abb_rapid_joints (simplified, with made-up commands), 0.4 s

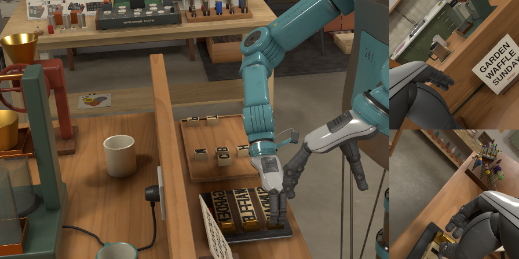R joints 53 24 -88 92 62 -35 -13, 374 36 47, 2 11 -99, 19 98 11, 18, tips 15 30 123, 21 63 126, 4 63 126. L joints 52 84 -43 126 74 -65 28, 415 341 312, 0 0 -100, -97 26 0, 96, tips 15 12 123, 21 -106 124, 4 -106 125. Torso joints 445. Base. Camera 834 1122 853, -23 -87 -44, -96 28 -5
T_ROB_R: MoveAbsJ [53.3,24.2,-88.2,92.3,62.2,-35.0,-12.7], v10, fine, tool0;
T_ROB_R: g_MoveTo 18.2;
T_ROB_R: Set_thumb [15.2,29.8,123.5];
T_ROB_R: Set_index [21.2,63.2,125.8];
T_ROB_R: Set_middle [3.7,62.8,125.7];
T_ROB_L: MoveAbsJ [52.1,83.7,-42.9,125.7,74.0,-64.6,28.0], v10, fine, tool0;
T_ROB_L: g_MoveTo 96.0;
T_ROB_L: Set_thumb [15.2,12.0,123.1];
T_ROB_L: Set_index [21.2,-105.7,124.2];
T_ROB_L: Set_middle [4.1,-106.2,125.3];
Set_torso [444.9];
Set_base [0.0,0.0,0.0];

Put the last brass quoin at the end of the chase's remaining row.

T_ROB_R: MoveAbsJ [53.7,24.6,-87.9,93.7,61.0,-36.2,-11.2], v20, fine, tool0;
T_ROB_R: g_MoveTo 22.5;
T_ROB_R: Set_thumb [15.0,25.0,124.9];
T_ROB_R: Set_index [21.3,63.0,125.9];
T_ROB_R: Set_middle [3.7,62.5,125.8];
Set_base [-0.1,-0.1,0.0];
